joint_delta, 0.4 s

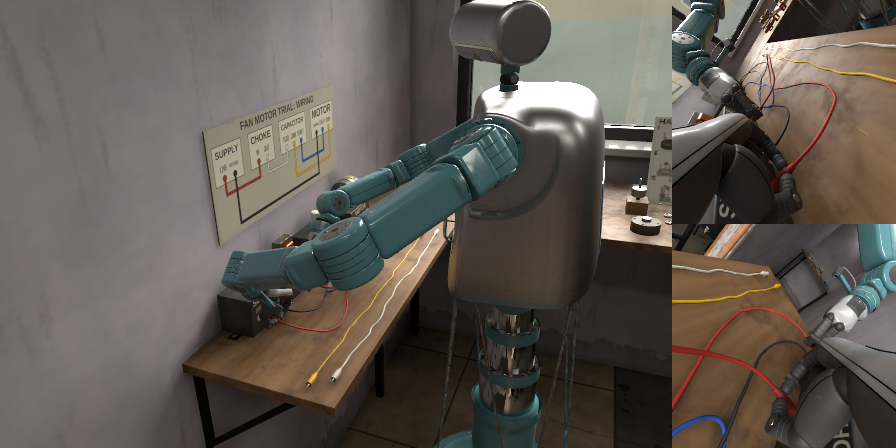R joints 62 -1 -80 62 76 -43 -46, 471 144 32, 20 10 -98, -9 99 8, 1, tips 18 35 106, 19 57 108, 6 45 62. L joints 61 58 -79 76 121 -56 -101, 472 310 32, 19 -6 -98, 7 100 -5, 1, tips 18 -35 106, 18 -57 108, 7 -45 63. Torso joints 374. Base. Camera -126 1177 699, 41 -83 -38, -90 -43 -5

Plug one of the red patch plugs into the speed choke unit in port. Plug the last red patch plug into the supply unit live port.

R513491492465545504466499t500505498i501495497m500500500 L515469500445508455503499t501495498i501505497m500500500 B500500500
